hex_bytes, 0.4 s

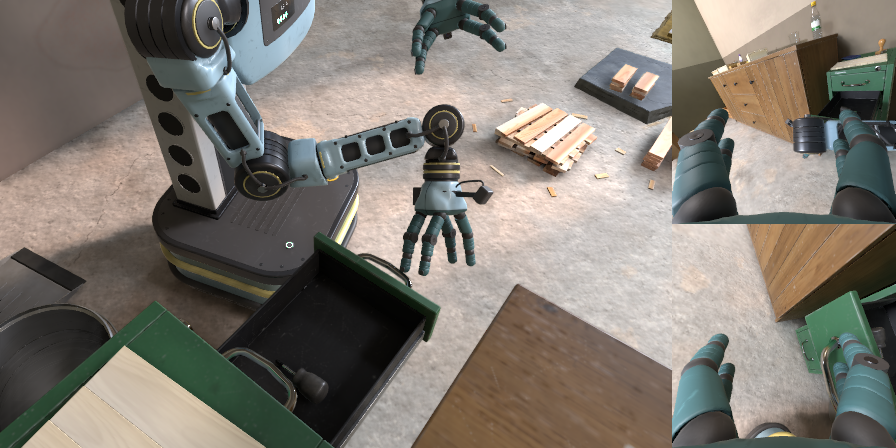R 178 673 483, 0 71 -71, -74 -48 -48, 112, tips 19 -66 131, 19 66 131, -19 66 131, -19 -66 131. L 200 430 733, 8 7 -99, -96 29 -6, 112, tips 19 66 131, 19 -66 131, -19 -66 131, -19 66 131. Camera 1135, 1 77 64, 100 -1 0

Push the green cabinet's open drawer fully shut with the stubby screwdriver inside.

7E184784B800800800000800800800800800800800800800800800800800800800800800800000800800800800800800800800800800800800
